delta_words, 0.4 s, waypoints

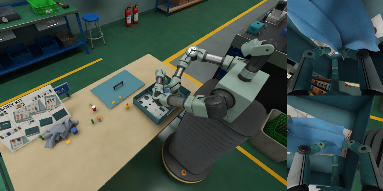R 334 994 821, 29 91 28, 47 12 -87, 44, tips 0 -30 147, 26 15 147, -26 15 147. L 250 1019 977, 29 91 29, -80 40 -45, 28, tips 0 22 146, 19 -11 146, -19 -11 146. Base. Camera 1062, 4 77 64, 100 -5 0

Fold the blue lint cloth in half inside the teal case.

R right 0 open 1t500499501i500500500m500500500 L left 6 down 3 near 3 close 14t500493500i494504500m506504500
